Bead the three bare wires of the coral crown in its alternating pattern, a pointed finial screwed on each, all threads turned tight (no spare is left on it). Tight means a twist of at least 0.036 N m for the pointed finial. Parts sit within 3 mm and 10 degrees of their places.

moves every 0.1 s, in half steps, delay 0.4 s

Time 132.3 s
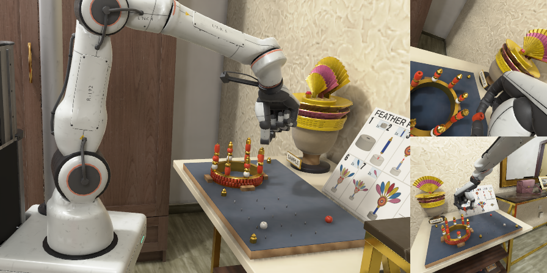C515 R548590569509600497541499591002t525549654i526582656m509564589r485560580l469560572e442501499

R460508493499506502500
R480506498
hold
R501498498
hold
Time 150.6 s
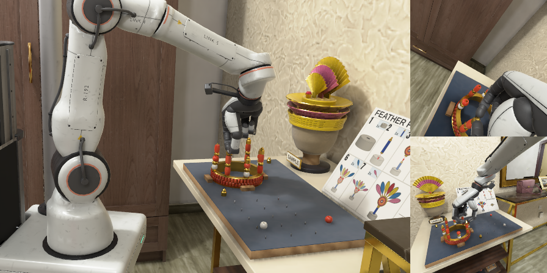C515 R527597569500600500490500600001t524548655i526579657m509562598r486559587l469557579e444502500

Rt495506500i503494500r500500502
Rt502507500i498494499m500500502l500500501
Rt505507499i495493498r500500501l501500501
Rt506505499r500500501
Rm500500501r500500501l501500501
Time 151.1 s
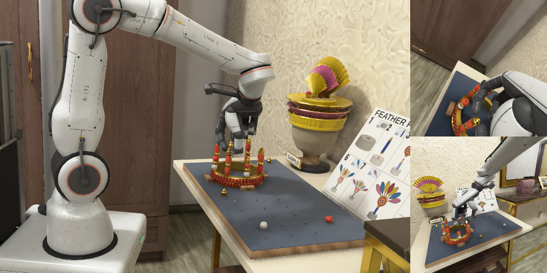C515 R527597569500600500490500600000t513549655i537579657m509563603r486558592l469556583e444502500

Rt506503498i496496497r500500501l500500501
Rt507503498
Rt508503498i495496497r500500501
Rt508503497i495496496m500500501
Rt508504497i495496497
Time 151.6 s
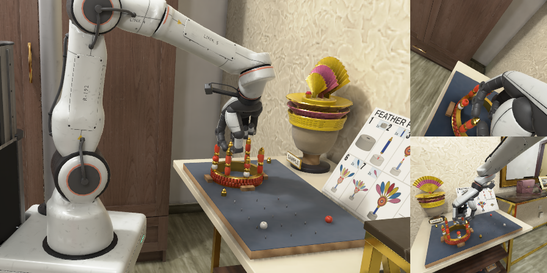C515 R527597569501600500490500600000t514554656i535575658m509563605r486558594l470556584e444502500

Rt507505497
Rt507506497
Rt504500499i499501500
Rt502497499i499503500
Rt501495499i499505500
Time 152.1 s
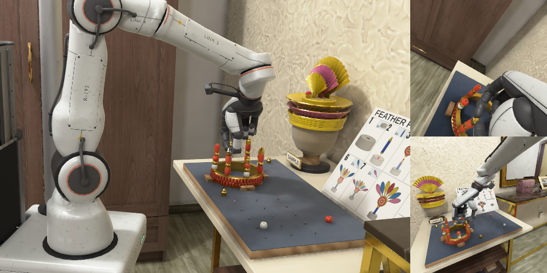C515 R527597569501600500490500600000t521550656i528578658m509563606r486558595l469556585e444502500

Rt498496500i500504500l500500501
Rt492499500i505502500
Rt488503500i510498500
Rt488506500i512495500
Rt493506500i507494500
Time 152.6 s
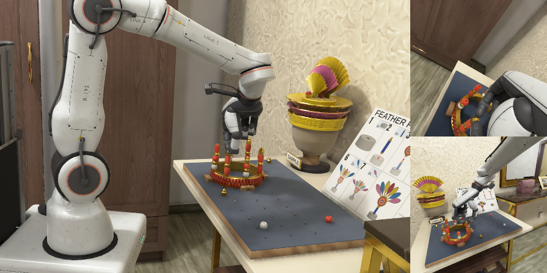C515 R527597569500600500490500600005t526546655i526581658m509563606r486558595l469556585e444502500

Rt499506500i500494499
Rt504507499i495493498
Rt506507498i495493497
Rt505504499
Rt506503499i497496498
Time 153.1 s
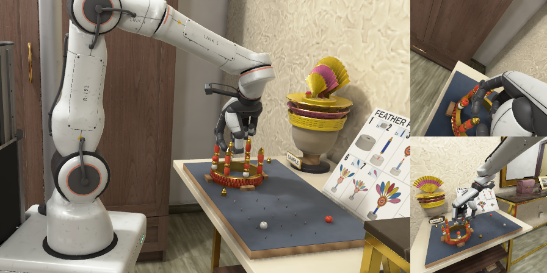C515 R527597569500600500490500600000t511551655i539577658m509563606r486558595l469556586e444502500

R500500497t506502499i496496498
Rt507502498i495497497
Rt508503498i495496497
Rt508503497i495496496
Rt508504497i496496497
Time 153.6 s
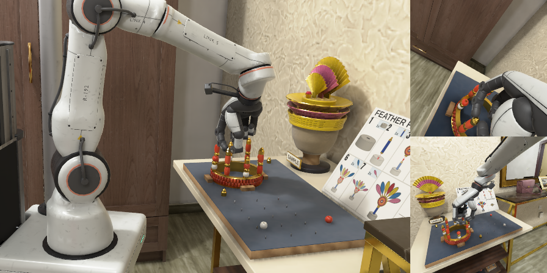C515 R527597569501600500490500600000t514554655i535575658m509563606r486558595l469556586e444502500

Rt507505497
Rt506506497
Rt503499499i499502500
Rt501496499i499505500
Rt500495499i499506500
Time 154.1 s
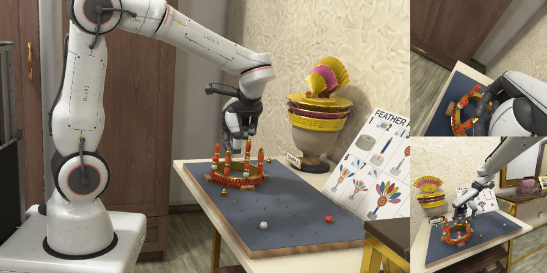C515 R528597569501600500490500600000t522549655i527577657m509563606r486558595l469556586e444502500

Rt495497500i503504500
Rt490501500i509499500
Rt487505500i511495500
Rt490506500i508494500
Rt497506500i503494499
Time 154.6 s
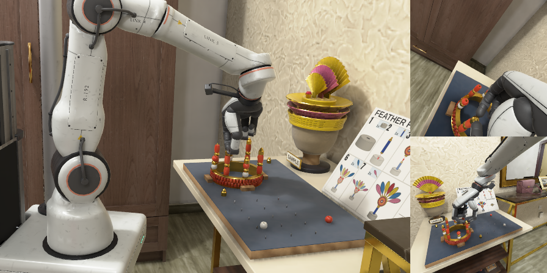C515 R527597569500600500490500600006t525545654i526582657m509563606r486558595l469556586e444502500

Rt503507500i498494499
Rt506508499i496493498
Rt506505499i496495498
Rt504502499
Rt505502499i496496498
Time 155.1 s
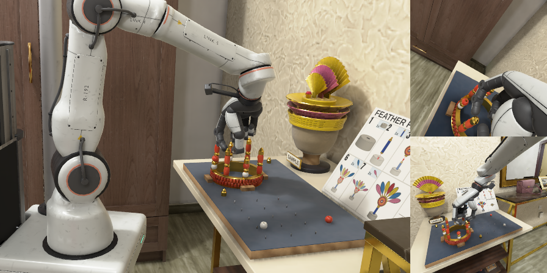C515 R527597569500600500490500600000t512552655i538576657m509563606r486558595l469556586e444502500

Rt506501498i495496497
Rt508502498i495497497
Rt508503498i495497497
Rt508504498i496496497
Rt508505497i497496497
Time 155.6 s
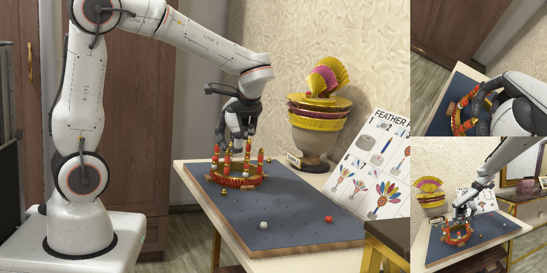C515 R527597569501600500490500600000t515554655i535575658m509563606r486558595l469556586e444502500

hold
Rt503499499i499501500
Rt501496499i499504500
Rt501495499i499506500
Rt498496500i502505500
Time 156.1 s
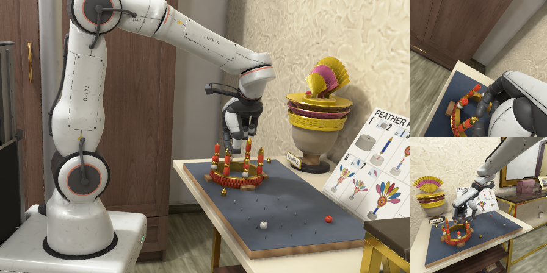C515 R528597569501600500490500600000t523550656i527577657m509563606r486558595l469556586e444502500

Rt492500500i507501500
Rt488504500i511496500
Rt488506500i510494500
Rt494506500i505494500
Rt500506499i499494499
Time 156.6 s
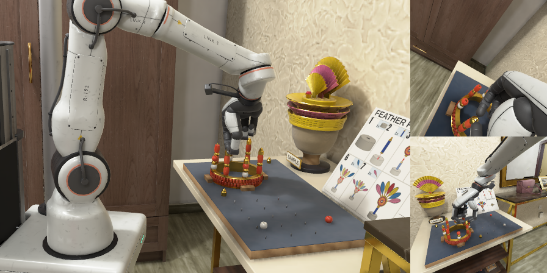C515 R527597569500600500490500600006t525545655i526583657m509563606r486558595l469556586e444502500

Rt505507499i496493498
Rt506507499i495493498
Rt505503500i496495498
Ri496496498
Rt505501499i496497497
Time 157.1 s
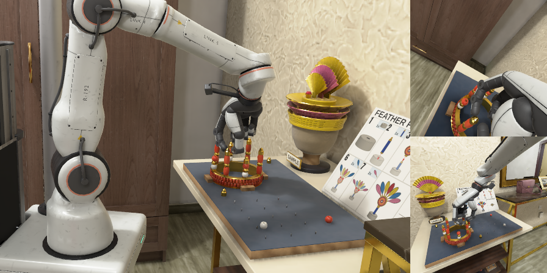C515 R527597569500600500490500600000t512553654i537575657m509563606r486558595l469556586e444502500

Rt507500499i496497497
Rt508501498i495497497
Rt509501498i495497497
Rt509503498
Rt508504498i498496498
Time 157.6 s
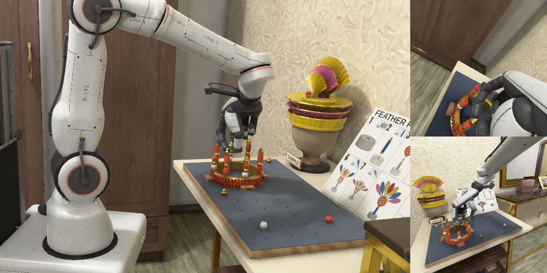C515 R527597569501600500490500600000t515555655i533575658m509563606r486558595l469556586e444502500

hold
Rt504503498i500499499
Rt502498499i499504500
Rt502495499i499507500
Rt501495500
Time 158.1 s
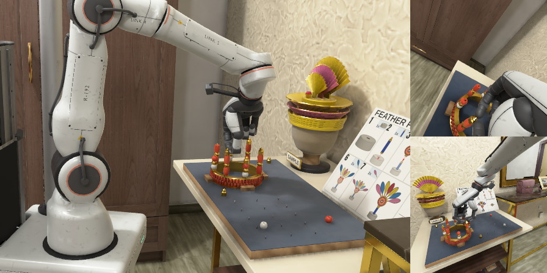C515 R528597569501600500490500600000t522550655i527577657m509563606r486558595l469556586e444502500

hold
Rt499499500i500501500
Ri501500500
Rt500501500i500501500
Rt500502500i499502500
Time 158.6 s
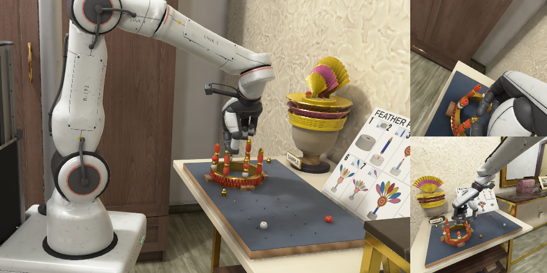C515 R527597569500600500490500600005t526546655i525582657m509563606r486558595l469556586e444502500

Ri499503499m499499499r500499499l501499499
hold
R497500498
R495500496
R495500496
R497498498
hold
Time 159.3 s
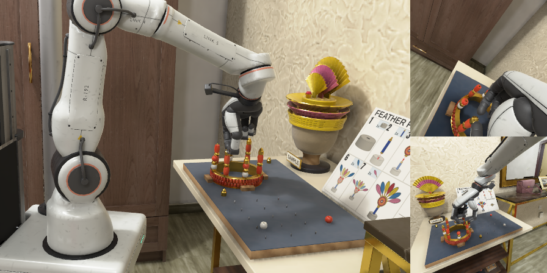C515 R527597569500600500490500600006t525546655i525586656m509562606r486557594l470556585e444502500

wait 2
Rt499505500i500496500
hold
Rt500505500i501496500
Rt500499499i500495500
Rt500499499i500495500
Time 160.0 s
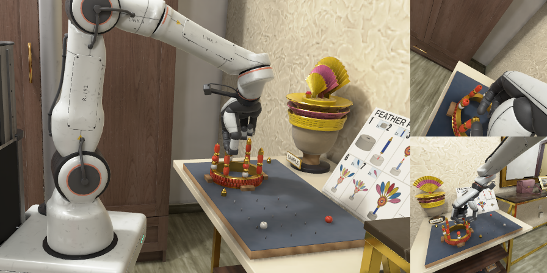C515 R527597569501600500490500600006t525547655i525586656m509562605r486557594l470555585e443502500

Ri500495500
Ri501495500
Ri501495500
Rt500502500i500498499r500500499l500500499
R498500496497500500500t500505498i500497497m500501497r500500496l500501497
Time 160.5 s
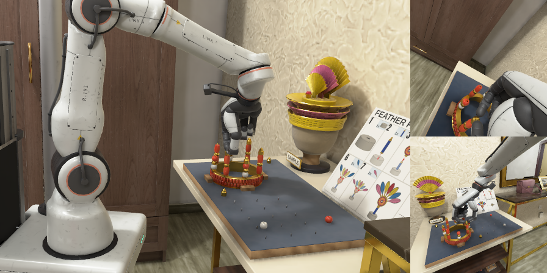C515 R527597569500600500490500600001t524548654i526580657m509561605r486557594l470555585e443502500

Rt501505498m500500495l501501496
R498500499500500500500t501506498i501495497r500500496l501501496
R498498499m500500495r500500496l501501496
Ri501495498m500500496r500500496
Rm500500496r500501496l501501497
Rm500500496r500501496l500501497
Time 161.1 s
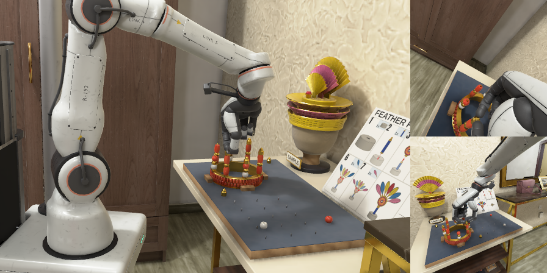C515 R527597569500600498490502600000t524549654i526578657m509562601r486557590l470556581e444502500

Rm500500496r500501496l500501497
Rm500500496r500501496l500501497
Rm500501496l500501497
Rr499501497
hold
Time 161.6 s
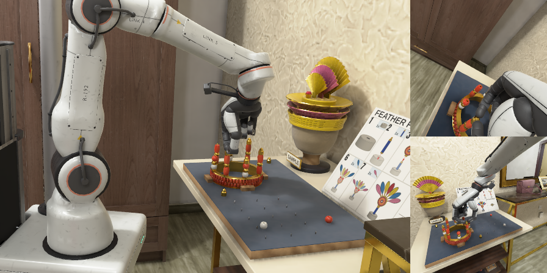C515 R527597569500600499490501600000t524549655i526578657m509562594r486558584l470558576e444502500

Rm500501499r499502499
hold
hold
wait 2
Rt500502499i500499499m500500502r500499501l500500501
Rt500496500i501504500m500500503r500499503l500499502
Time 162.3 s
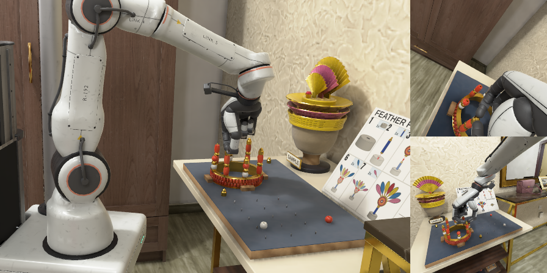C515 R527597569500600499490501600001t524549655i526578657m509564589r485560580l469559573e444502500

Rt499495500i502505500m500499504r500499504l501499503
Rt494497500i505503500m500499504l501499503
Rt490502500i509498500m500500503r500500503l501500503
Rt488506500i510495500m500500503
Rt492506500i506494500r500500502l501500502
Rt499506500i501494500m500500502
Rt504507499i496493498r500499501
Rt506507499i495493498m500500501r500499501
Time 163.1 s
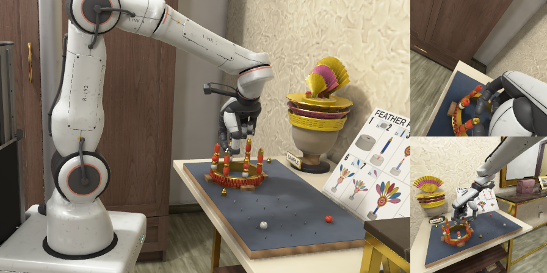C515 R526597569500600499490501600005t518546655i532582657m509563595r486559585l469558577e444502500

Rt505504499m500500501l500500501
Rt506503499i497496498r500500501
Rt506502498i496496497m500500501
Rt507502498i495497497
Rt508502498i495497497
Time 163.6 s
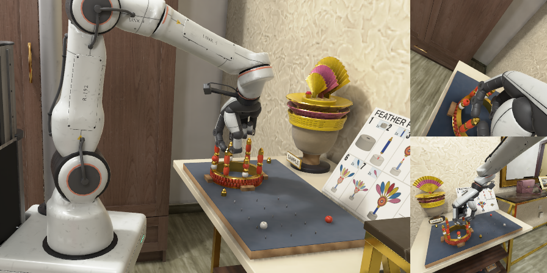C515 R526597569500600499490501600000t513555655i536574657m509563597r486558587l469558578e444502500

Rt508503497i495496496r500500501
Rt508504497i496496496
Rt507505497i497495497
Rt506505498
Rt503499499i499502500
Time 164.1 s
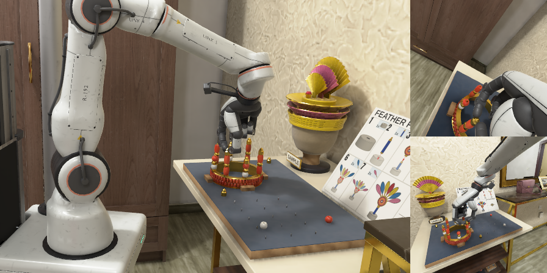C515 R527597569500600499490501600000t517551655i531577658m509563598r486558588l469558579e444502500

Rt502496499i499505500m500500501
Rt501495500
Rt496496500i503503500l501500501
Rt491500500i508499500
Rt487505500i511496500
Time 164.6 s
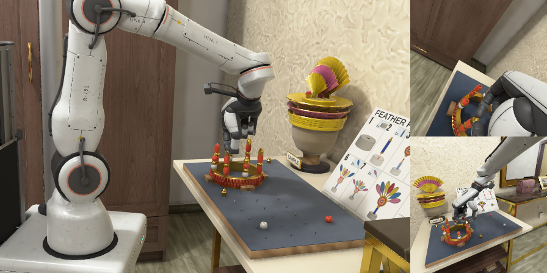C515 R527597569500600499490501600000t524549655i526578657m509563598r486558589l469558579e444502500

Rt489507500i509495500
Rt496507500i504495500
Rt502507499i499494498
Rt506507499i496492498
Rt506504499i496494498
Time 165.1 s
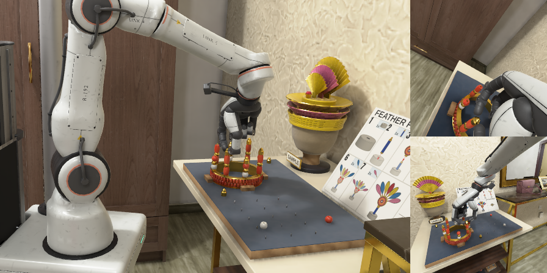C515 R526597569500600499490501600002t514548655i536579657m509563599r486558589l470558580e444502500

R500500497i496496498
Rt506502499
Rt506502498i495497497
Rt508502498i495497497
Rt509503498i495496497
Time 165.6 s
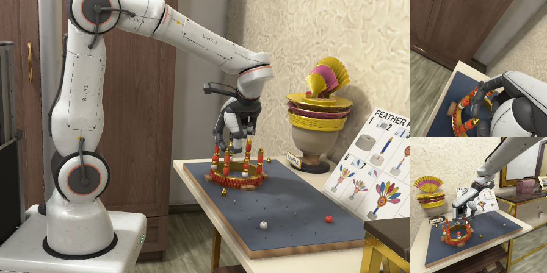C515 R526597569500600499490501600000t513554655i536573657m509563599r486558589l470558580e444502500

Rt508504498i495496497
Rt507505497
Rt506505497
Rt503499499i499501500
Rt502497499i499503500
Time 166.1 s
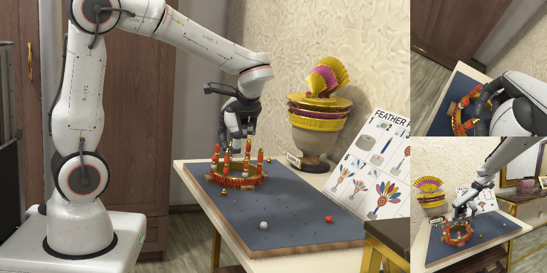C515 R527597569500600499490501600000t520550655i530577658m509563599r486558589l470558580e444502500

Rt501495500i499505500
Rt498496500i501504500
Rt493499500i506501500
Rt489503500i511497500
Rt488506500i510495500
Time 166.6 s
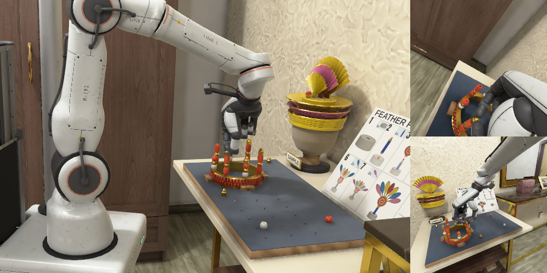C515 R527597569500600499490501600002t525548654i526579657m509563599r486558589l470558580e444502500

Rt493506500i506495500
Rt499506499i500494499
Rt504507499i496493498
Rt506507499i495493498
Rt505504500i496495498
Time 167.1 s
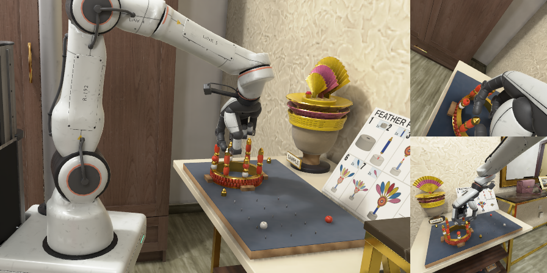C515 R526598569500600499490501600000t512549655i537578657m509563599r486558589l470558580e444502500

Rt506502499i497496498
Ri496496497
Rt507502498i495496497
Rt508502498i495496497
Rt509503497i496496496
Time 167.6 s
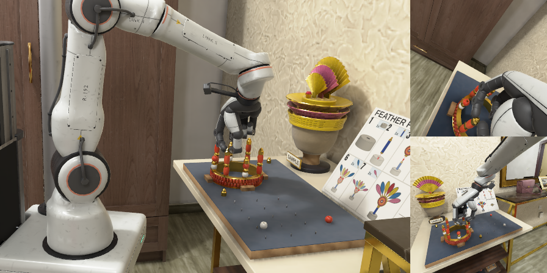C515 R526597569500600499490501600000t514554655i535575658m509563599r486558589l470558580e444502500

Rt508504497i496496496
Rt507505497
Ri499495498
Rt502498499i499502500
Rt502495499i499505500
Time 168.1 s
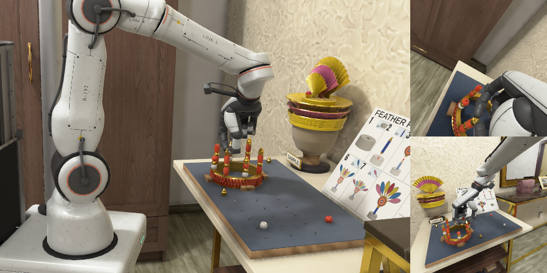C515 R527597569500600499490501600000t519550655i530577658m509563599r486558589l470558580e444502500

Rt500495500
Rt496497500i504503500
Rt490501500i509499500
Rt487505500i511495500
Rt490507500i508494500
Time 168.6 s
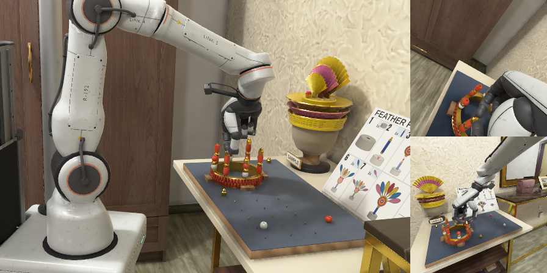C515 R527598569500600499490501600004t525546654i526581657m509563599r486558589l470558580e444502500

Rt497507500i503494500
Rt503507500i498494499
Rt506507499i495493498
Rt506504499
hold
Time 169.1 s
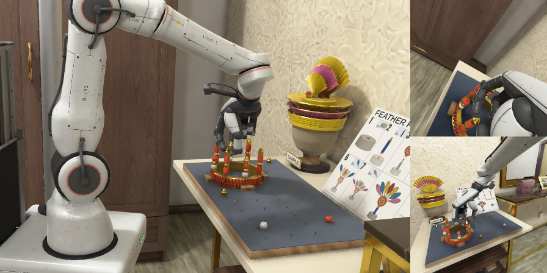C515 R526598569500600499490501600000t512549654i537578657m509563599r486558589l470558580e444502500

Rt506503498i496496497
Rt506503498i495496497
Rt508502498i495497497
Rt508503497i495496496
Rt509504497i496496496
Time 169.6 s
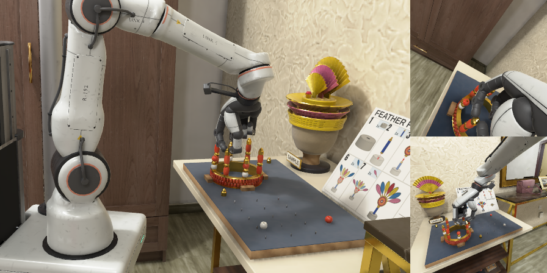C515 R526597569500600499490501600000t514554655i536574658m509563599r486558589l470558580e444502500

Ri497495497
Rt506505497
Rt503499500i499501500
Rt502496500i499504500
Rt501495500i499505500
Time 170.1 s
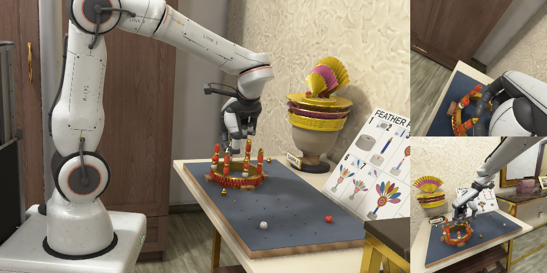C515 R527598569500600499490501600000t521550655i528578657m509563599r486558589l470558580e444502500

Rt498496500i502504500
Rt492499500i507500500
Rt488504500i511496500
Rt488506500i510494500
Rt494507499i505494499
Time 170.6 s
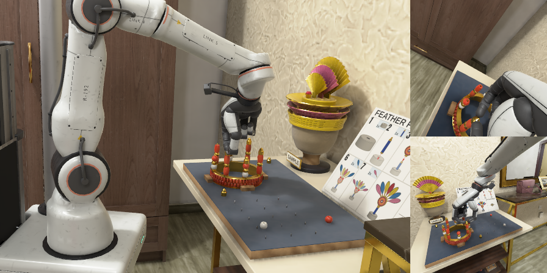C515 R526598569500600499490501600005t525546655i526582657m509563599r486558589l470558580e444502500

Rt500507499i499494499
Rt505507499i495493498
Rt506506499i495493498
Rt505503499i496495498
Rt506502498i497496497
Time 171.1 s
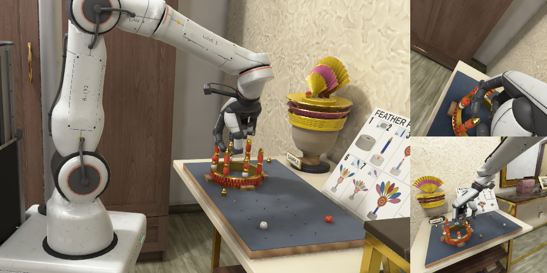C515 R526598569500600499490501600000t511552655i538576657m509563599r486558589l470558580e444502500

Rt506502498i496496497
Rt507502498i495497497
Rt508503498i495497497
Rt509504498i496496497
Rt508504497i496495496
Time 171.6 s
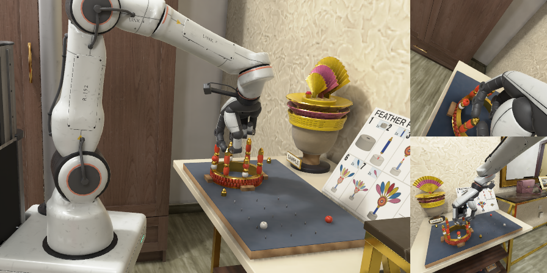C515 R526597569500600499490501600000t514553655i535575658m509563599r486558589l470558580e444502500

Rt507505497
Ri499495497
Rt502497499i499503500
Rt501495499i499505500
Rt499495500i500505500
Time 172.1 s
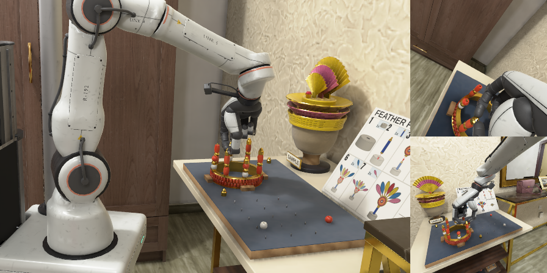C515 R527597569500600499490501600000t522550656i528577658m509563599r486558589l470558580e444502500

Rt494498500i505502500
Rt490502500i510498500
Rt488506500i512495500
Rt492506500i507494500
Rt498506500i501494499
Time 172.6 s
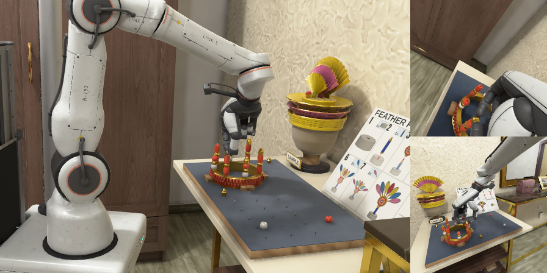C515 R526598569500600499490501600005t524545654i526582657m509563599r486558589l470558580e444502500

Rt503507499i496493498
Rt506507499i495493498
Rt505504499
R500500497t505503499i496496498
Rt506502498
